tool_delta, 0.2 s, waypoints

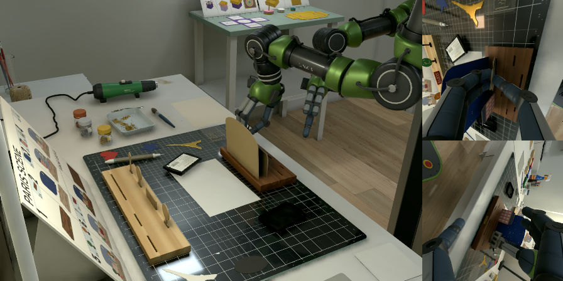R 264 534 1103, -31 55 -78, -8 -83 -55, 100, tips 0 -59 146, 12 58 147, -12 58 147. L 97 547 1069, -41 89 -20, 83 45 33, 0, tips 0 7 146, 12 -9 146, -12 -7 147. Base. Camera 634, 0 47 88, 100 0 0

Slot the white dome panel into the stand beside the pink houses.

R500500500500500500501t500500500i500500500m500500500 L499501499500502500500t500494497i500505498m500505498 B500500500
